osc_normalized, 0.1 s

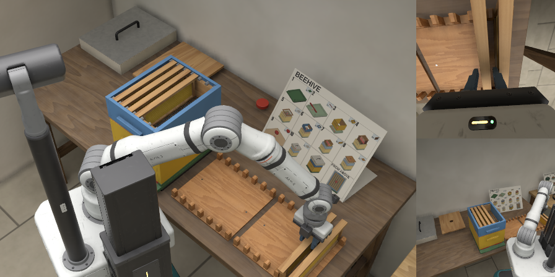R -309 -500 84, 0 0 -100, -96 -29 0, 32. Base. Camera -960 233 1552, 59 -34 -73, -49 -87 0

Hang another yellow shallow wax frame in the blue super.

[-0.001, -0.001, 0.003, 0.000, 0.000, 0.000, 1.00, 0.000, 0.000, 0.000]
